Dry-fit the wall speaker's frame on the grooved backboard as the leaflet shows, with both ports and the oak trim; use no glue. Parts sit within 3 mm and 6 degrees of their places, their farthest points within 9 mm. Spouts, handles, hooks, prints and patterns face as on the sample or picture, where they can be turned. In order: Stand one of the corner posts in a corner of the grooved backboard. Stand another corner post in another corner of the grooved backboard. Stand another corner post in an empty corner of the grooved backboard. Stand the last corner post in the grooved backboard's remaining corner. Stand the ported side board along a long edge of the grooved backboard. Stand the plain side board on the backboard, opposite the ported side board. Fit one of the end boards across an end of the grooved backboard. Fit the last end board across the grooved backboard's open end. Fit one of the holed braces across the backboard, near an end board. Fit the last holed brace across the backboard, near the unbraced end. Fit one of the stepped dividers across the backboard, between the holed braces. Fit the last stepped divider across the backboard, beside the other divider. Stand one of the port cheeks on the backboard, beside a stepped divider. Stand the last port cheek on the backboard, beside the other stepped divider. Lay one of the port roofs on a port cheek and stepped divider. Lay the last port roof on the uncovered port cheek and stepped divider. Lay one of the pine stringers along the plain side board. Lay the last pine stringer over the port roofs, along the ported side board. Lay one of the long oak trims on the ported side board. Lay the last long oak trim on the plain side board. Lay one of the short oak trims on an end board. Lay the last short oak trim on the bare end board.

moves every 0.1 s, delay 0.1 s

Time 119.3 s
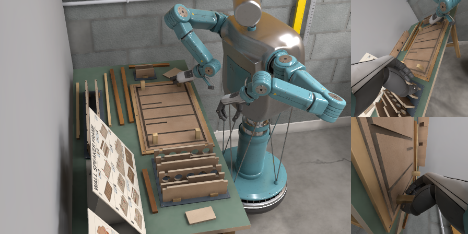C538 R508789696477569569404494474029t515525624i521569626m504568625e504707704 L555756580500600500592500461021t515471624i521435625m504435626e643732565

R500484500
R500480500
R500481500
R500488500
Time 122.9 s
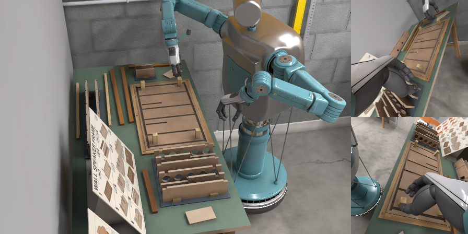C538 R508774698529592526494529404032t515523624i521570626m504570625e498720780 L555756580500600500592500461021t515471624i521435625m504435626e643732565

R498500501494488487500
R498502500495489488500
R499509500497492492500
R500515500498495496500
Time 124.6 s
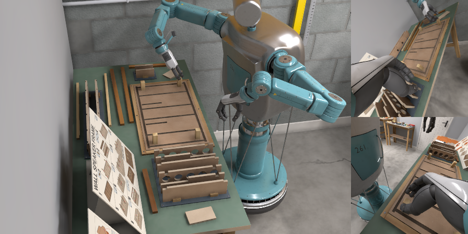C538 R507778698543586528525518405032t515523624i521570626m504570625e495726776 L555756580500600500592500461021t515471624i521435625m504435626e643732565

hold
R500506500500498500500
R500512500500496500500
R500519500
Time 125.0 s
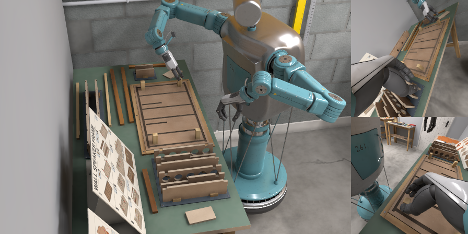C538 R507780698542586529527518406032t515523624i521570626m504570625e494727776 L555756580500600500592500461021t515471624i521435625m504435626e643732565

R500523500
R500522500
R500517500e499502498
R500510500e499500497
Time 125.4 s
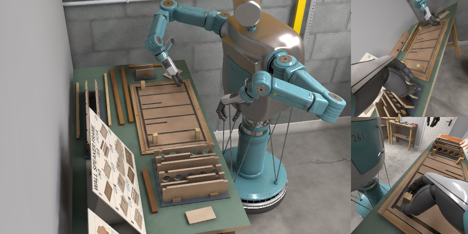C538 R507789698542586529528518406032t515523624i521570626m504570625e494730775 L555756580500600500592500461021t515471624i521435625m504435626e643732565

hold
hold
R500500500t500503500i500496500m500497500
Rt500508500i500494500m500492500
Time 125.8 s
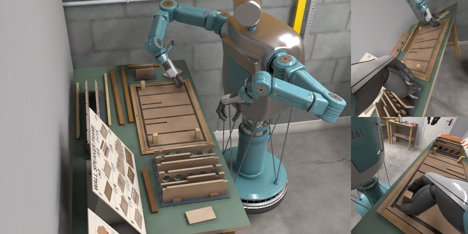C538 R507790698542586529528519406030t515524624i521569626m504570625e494730774 L555756580500600500592500461021t515471624i521435625m504435626e643732565

Rt500510500i500494500m500490500
Rt500504500i500494500m500495500
Ri500495500
Rt501511496i500491497m501496498
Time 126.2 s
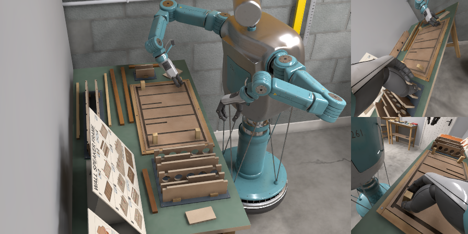C538 R507790698542586529528518406018t515530625i521563626m504563626e494730774 L555756580500600500592500461021t515471624i521435625m504435626e643732565

Rt503524491i499485494m501492496
Rt504529488i499482492m501490496
Rm500490496
Rt503529488i499481492m500489496
Rt503528488
Rt503527489i498482493m500490496
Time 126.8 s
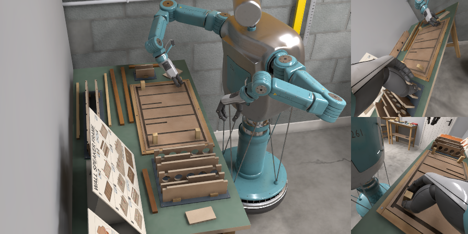C538 R507790698542586529528518406014t515532624i522561625m504561625e494730774 L555756580500600500592500461021t515471624i521435625m504435626e643732565

Rt503525490i498483494m500491496
Rt503523491i499484494
R500496500t502517494i500488496m501494497
R500489500t502513496i499491497m501495498
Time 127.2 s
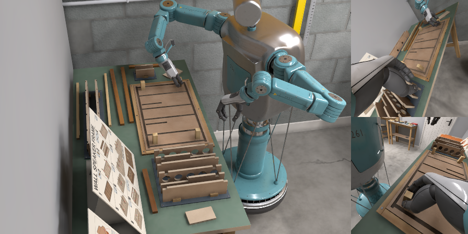C538 R507790698542586529528518406014t515532624i522562625m504562625e494730774 L555756580500600500592500461021t515471624i521435625m504435626e643732565

R501484500499501503500t501511497i499493497m501496498
R503485501498503508500t501509498i499494498m500496499
R503488501497505512500
R503492501496506513500t501512497i500493498
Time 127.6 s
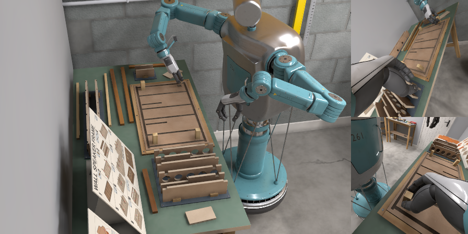C538 R508784698534591525523519404016t515531624i521562625m504562625e496727779 L555756580500600500592500461021t515471624i521435625m504435626e643732565

R503499501496504510500
R502509501498502506500t501511497
R501512500t501510497i499493498
R500507500t501509497i499494498
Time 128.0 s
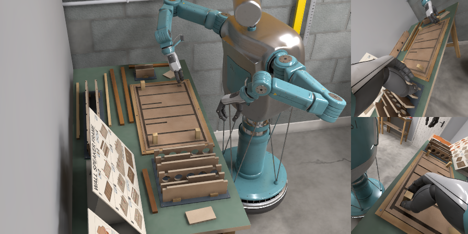C538 R508786699525594521517517403015t515531624i521562625m504562626e498727782 L555756580500600500592500461021t515471624i521435625m504435626e643732565

hold
hold
Rt501512497i500492498m500496498
Rt501514496i500491498m500495498
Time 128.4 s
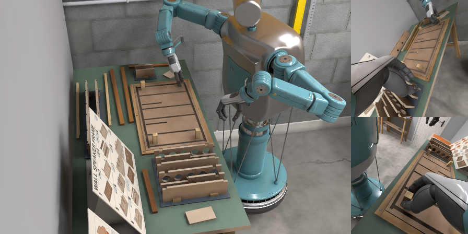C538 R508786699525594521517517403015t515531624i521562625m504562625e498727782 L555756580500600500592500461021t515471624i521435625m504435626e643732565

Rt501515496i500491497
Rt501514496
Rt501512496i499492497
Rt501511497i499493498m501496498
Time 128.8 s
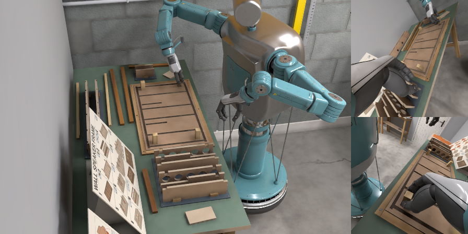C538 R508786699526594521517517403015t515531624i521562625m504561625e498727782 L555756580500600500592500461021t515471624i521435625m504435626e643732565

R501503499501498500500
R502506499502495501500
R501507499502496501500t501512497
R501506499
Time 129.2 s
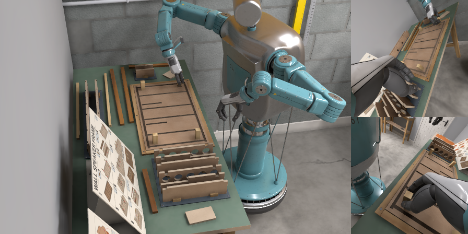C538 R509788698524594524521519404015t515531624i521562625m504562625e496728780 L555756580500600500592500461021t515471624i521435625m504435626e643732565

R503504497501500501500
R505502496500500500500
R503500498498500497500
R500500501496500494500
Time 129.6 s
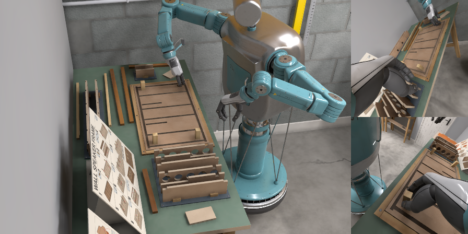C538 R510789697525594524521519404015t515531624i521562625m505561625e496728779 L555756580500600500592500461021t515471624i521435625m504435626e643732565

R497501502494500492500t501511497i500493498
R496501502494500492500e504505508
R497502502494500492500
R497502502494500492500
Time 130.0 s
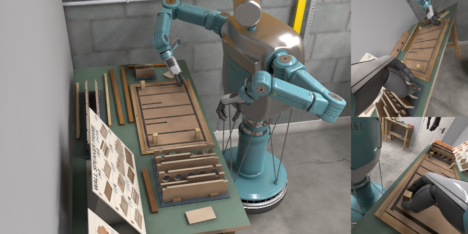C538 R509789698534593517523510403015t515531624i521562625m505561625e497730781 L555756580500600500592500461021t515471624i521435625m504435626e643732565

R497502502495500492500
R497502502495500492500
R496503503493500490500
R495503503492500489500
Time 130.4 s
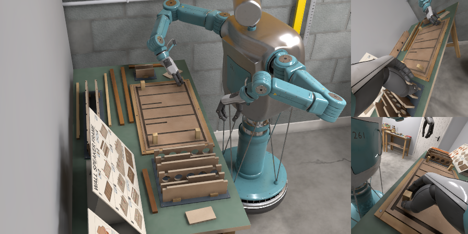C538 R508790699546588509523497403015t516531624i521562625m505561625e499734784 L555756580500600500592500461021t515471624i521435625m504435626e643732565

R497502502497500496500
R499501500503500505500
R501501499504500506500
R500501500502500503500
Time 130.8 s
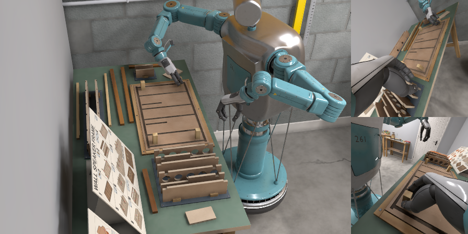C538 R508790699546588508523497403015t516531624i521562625m505561625e499735784 L555756580500600500592500461021t515471624i521435625m504435626e643732565

hold
hold
hold
R500503501t500517494i499489496m500495498
R501505501t501524491i499485494m500492497
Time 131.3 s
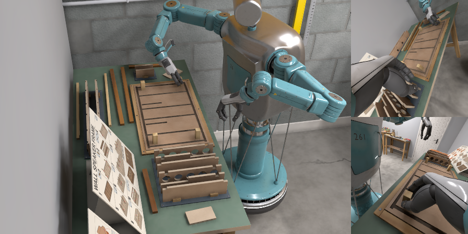C538 R507790699545589509523498403015t516532624i521562625m505562625e499735784 L555756580500600500592500461021t515471624i521435625m504435626e643732565

R501506501501500500500
R501506500t501525490i499483494m500491497
Rt502526490
hold
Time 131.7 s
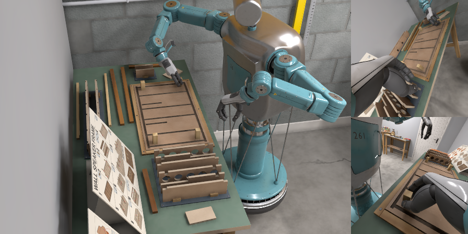C538 R508791699545589509523498403014t516532624i521561625m504561625e499735784 L555756580500600500592500461021t515471624i521435625m504435626e643732565

hold
Rt501524490i499484494
hold
Rt501522492i499485495m500492497
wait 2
R500506501500501497500i500486495m500493497
R500508501500501495500
R500509501
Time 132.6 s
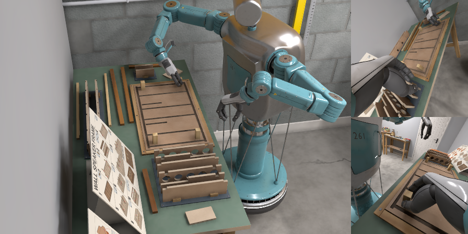C538 R508791699548588508522497403014t516532624i521561625m504561625e499736784 L555756580500600500592500461021t515471624i521435625m504435626e643732565

R502510500500500499500
R502509501
hold
hold
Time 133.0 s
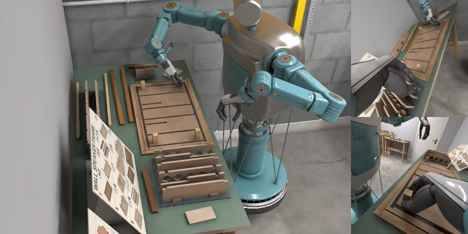C538 R508793699549587508522496402014t516532624i522561625m504561625e498736784 L555756580500600500592500461021t515471624i521435625m504435626e643732565

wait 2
R501503500t499523492
R500501500t499517494i499490496m500495498
R500500500500500500500t500506498i500496499m500498499
Rt500499500i500501500m500501500
Rt500499500i500501500m500501500
Rt500499500i500502500m500502500
Rt500498500i500502500m500502500
Rt500495500i500505500m500505500
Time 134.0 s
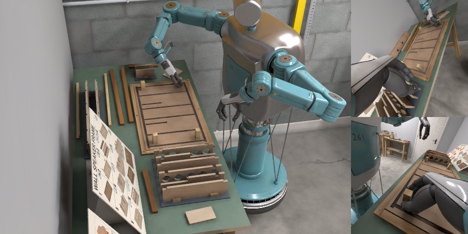C538 R508792699549587508522496402020t516529624i522564625m504564625e498736784 L555756580500600500592500461021t515471624i521435625m504435626e643732565

Rt499495500
Rt499497500m500504500
Ri499501500
R500499500i499501500
R500492500
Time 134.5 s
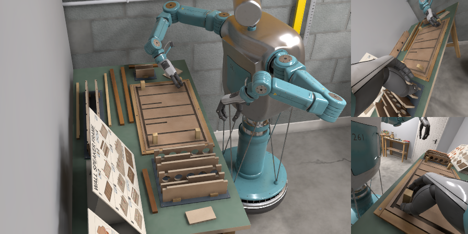C538 R508792699549587508522496402029t515525624i522568625m504568625e498736784 L555756580500600500592500461021t515471624i521435625m504435626e643732565

R500484500
R500480500e501490502
R500481500
R500488500
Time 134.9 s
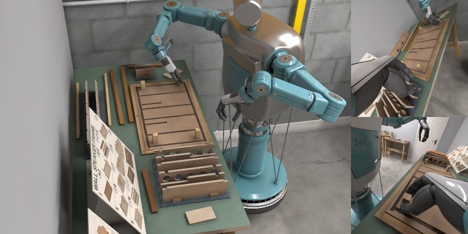C538 R508786699549587508522496402029t515524624i521569625m504569625e499733784 L555756580500600500592500461021t515471624i521435625m504435626e643732565

hold
hold
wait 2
R500494500
R500488500500500501500
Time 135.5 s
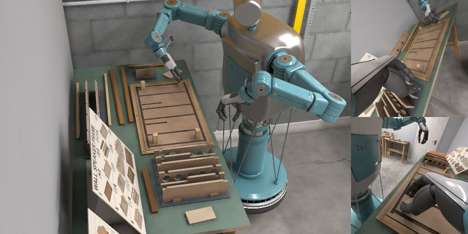C538 R508784699549587508522496402029t515524624i521569625m504569625e499733785 L555756580500600500592500461021t515471624i521435625m504435626e643732565

R500488500499500504500
R501492501499501508500
R502496501499502513500
R503497501498502517500
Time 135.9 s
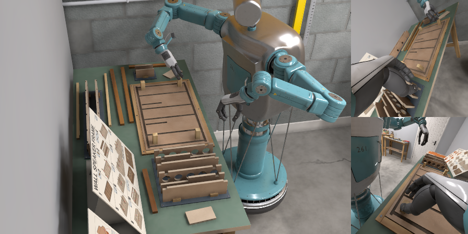C538 R508780699542590506521497402029t515524624i521569625m504569625e501731787 L555756580500600500592500461021t515471624i521435625m504435626e643732565

R503498501497502519500
R503498501497502519500
R502499502498502519500
R502500502498501517500
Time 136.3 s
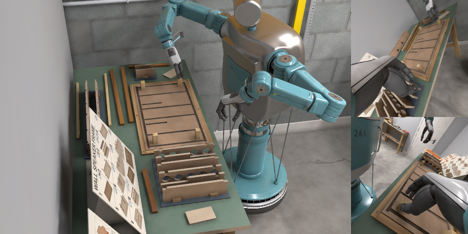C538 R508779699520598503519499402029t515524624i521569625m504569625e504730791 L555756580500600500592500461021t515471624i521435625m504435626e643732565

R502503501498501513500
R502506500499501508500
R501506500
R500503500
